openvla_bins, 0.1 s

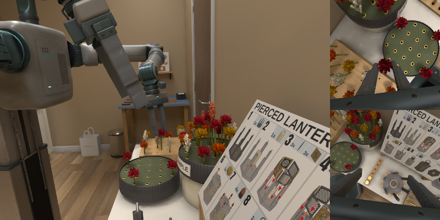R -68 -30 398, 40 85 34, 37 19 -91, 128. L -20 94 873, 20 98 9, -70 20 -68, 38. Base. Camera 475, -5 -97 -23

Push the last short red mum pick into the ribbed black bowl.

128 128 128 128 128 128 255 128 128 127 128 128 128 63 128 128 128
